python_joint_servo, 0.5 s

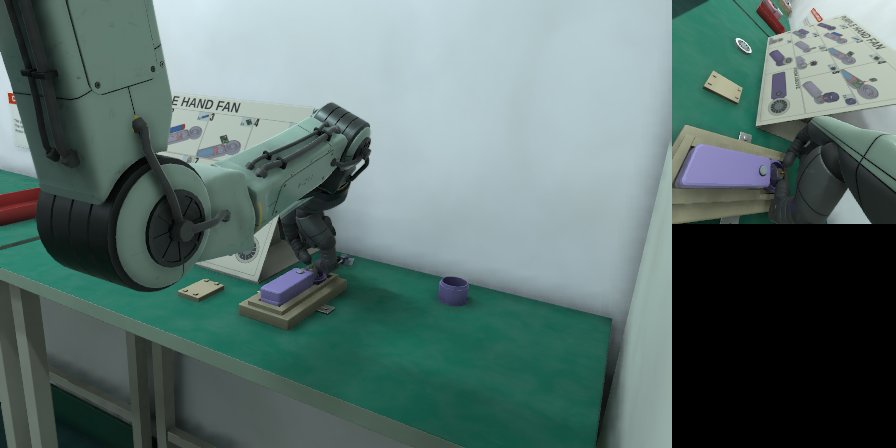R joints -6 5 96 24 -72 -66, 576 126 40, 22 -15 -96, 43 90 -4, 12, tips 20 32 128, 25 73 129, 8 53 77, -14 50 69. Torso joints 751. Camera -90 -336 368, 80 51 -30, 55 -83 5
arm.servo_j([-0.099, 0.079, 1.684, 0.413, -1.253, -1.151])
arm.gripper.move(0.012)
arm.move_thumb(0.020, 0.032, 0.128)
arm.move_index(0.025, 0.073, 0.129)
arm.move_middle(0.008, 0.053, 0.077)
arm.move_ring(-0.014, 0.050, 0.069)
torso.move(0.751)

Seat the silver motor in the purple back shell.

arm.servo_j([-0.097, 0.078, 1.691, 0.412, -1.260, -1.149])
arm.gripper.move(0.010)
arm.move_thumb(0.022, 0.035, 0.128)
arm.move_index(0.023, 0.077, 0.130)
arm.move_middle(0.008, 0.053, 0.089)
arm.move_ring(-0.013, 0.049, 0.079)
